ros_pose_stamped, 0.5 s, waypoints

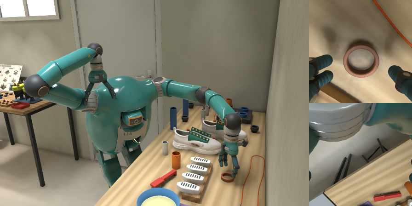R 180 -200 344, 0 0 -100, 0 100 0, 126, tips 0 -75 146, 12 74 147, -12 74 147. L 672 179 52, -1 -1 -100, 93 -38 0, 73, tips 0 46 145, 12 -44 147, -12 -44 147. Base. Camera 1277 -635 710, -78 54 -32, 58 82 -3
right_pose: {position: {x: 0.1804, y: -0.2004, z: 0.3441}, orientation: {x: 0.001, y: 1.000, z: 0.000, w: 0.002}}
right_gripper: {position: 0.1261}
right_thumb: {thumb_x: 0.0000, thumb_y: -0.0749, thumb_z: 0.1456}
right_index: {index_x: 0.0115, index_y: 0.0736, index_z: 0.1467}
right_middle: {middle_x: -0.0115, middle_y: 0.0736, middle_z: 0.1467}
left_pose: {position: {x: 0.6721, y: 0.1789, z: 0.0522}, orientation: {x: 0.830, y: 0.558, z: -0.005, w: 0.001}}
left_gripper: {position: 0.0725}
left_thumb: {thumb_x: 0.0000, thumb_y: 0.0455, thumb_z: 0.1454}
left_index: {index_x: 0.0115, index_y: -0.0441, index_z: 0.1467}
left_middle: {middle_x: -0.0115, middle_y: -0.0441, middle_z: 0.1465}
base: {forward: 0.0000, left: 0.0000, turn_left: 0.000}

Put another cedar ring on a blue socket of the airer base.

right_pose: {position: {x: 0.1805, y: -0.2004, z: 0.3440}, orientation: {x: 0.001, y: 1.000, z: 0.000, w: 0.002}}
left_pose: {position: {x: 0.6712, y: 0.1781, z: 0.0172}, orientation: {x: 0.830, y: 0.558, z: -0.005, w: 0.000}}
left_gripper: {position: 0.0672}
left_thumb: {thumb_x: 0.0000, thumb_y: 0.0433, thumb_z: 0.1454}
left_index: {index_x: 0.0115, index_y: -0.0411, index_z: 0.1467}
left_middle: {middle_x: -0.0115, middle_y: -0.0411, middle_z: 0.1465}
base: {forward: -0.0001, left: 0.0001, turn_left: 0.000}
